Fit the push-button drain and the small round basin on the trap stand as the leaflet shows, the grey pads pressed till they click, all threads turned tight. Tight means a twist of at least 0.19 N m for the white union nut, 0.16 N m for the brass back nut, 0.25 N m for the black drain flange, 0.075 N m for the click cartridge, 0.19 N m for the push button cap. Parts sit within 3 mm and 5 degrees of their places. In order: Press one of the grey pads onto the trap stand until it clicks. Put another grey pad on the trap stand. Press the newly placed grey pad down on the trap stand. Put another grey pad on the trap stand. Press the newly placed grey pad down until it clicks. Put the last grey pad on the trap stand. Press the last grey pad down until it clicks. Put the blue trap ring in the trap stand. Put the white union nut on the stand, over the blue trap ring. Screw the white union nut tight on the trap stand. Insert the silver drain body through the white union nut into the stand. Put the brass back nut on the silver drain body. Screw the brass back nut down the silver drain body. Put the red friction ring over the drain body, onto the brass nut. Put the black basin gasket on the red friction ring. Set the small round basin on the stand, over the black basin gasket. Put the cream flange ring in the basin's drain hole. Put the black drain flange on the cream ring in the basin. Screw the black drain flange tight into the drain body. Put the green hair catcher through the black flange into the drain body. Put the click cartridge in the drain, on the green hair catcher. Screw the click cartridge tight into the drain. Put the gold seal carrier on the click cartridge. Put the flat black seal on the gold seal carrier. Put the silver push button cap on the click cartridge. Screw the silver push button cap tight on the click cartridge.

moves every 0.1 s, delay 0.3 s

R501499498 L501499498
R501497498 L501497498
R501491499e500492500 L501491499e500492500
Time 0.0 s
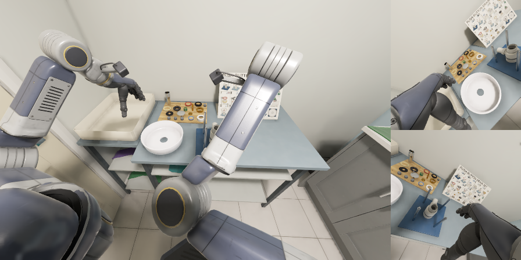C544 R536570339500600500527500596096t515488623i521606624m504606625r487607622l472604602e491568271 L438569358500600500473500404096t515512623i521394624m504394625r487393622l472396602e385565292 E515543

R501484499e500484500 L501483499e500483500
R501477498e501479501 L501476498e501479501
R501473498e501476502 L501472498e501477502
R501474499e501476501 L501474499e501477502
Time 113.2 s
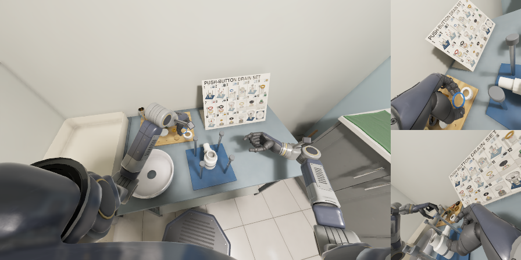C552 R559627329403514480480500598028t515517624i515576625m507544574r490540566l478539559e593618240 L483625350500600501460501408034t515479625i524430626m507430626r490459560l479460554e430625282 E513552

L530474472499506500500
L529491473499506500500
L528508474500506499500
L526525474500505499500
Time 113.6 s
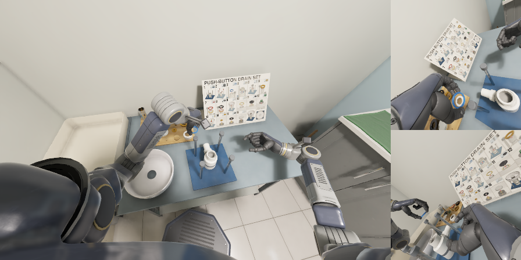C552 R559627329403514480480500598028t515517624i515576625m507544574r490540566l478539559e593618240 L497609337500600501452501412034t515479625i524430626m507430626r490459560l479460554e433616298 E513552

L525537475500505500500e502518475
L521541479500504500500
L516538485500503499500
L508523491500502499500
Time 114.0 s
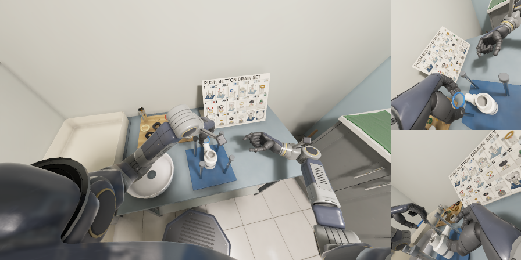C552 R559627329403514480480500598028t515517624i515576625m507544574r490540566l478539559e593618240 L509615326500600500445500417034t515479625i524430626m507430626r490459560l479460554e440618298 E513552

L502507496500501500500
hold
hold
hold
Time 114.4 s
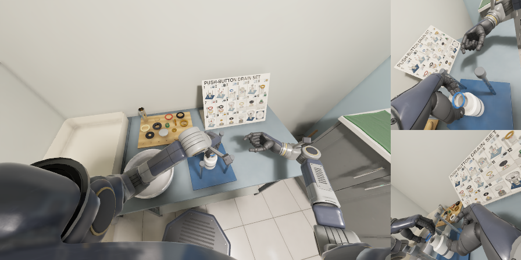C552 R559627329403514480480500598028t515517624i515576625m507544574r490540566l478539559e593618240 L515628321500600500442500419034t515479625i524430626m507430626r490459560l479460554e439625287 E513552

Lt501494499m499504498r499499499
L498499500
hold
hold
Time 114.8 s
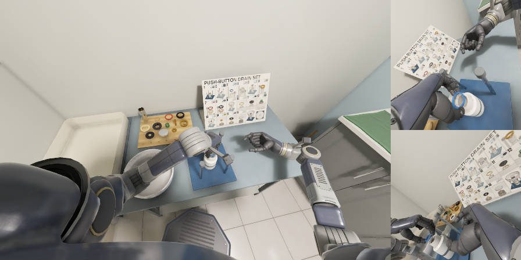C552 R559627329403514480480500598028t515517624i515576625m507544574r490540566l478539559e593618240 L515628320500600500441500419034t515479625i524430626m507430626r490459560l479460554e439625287 E513552

hold
L499500499
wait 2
L500506499
L501511500
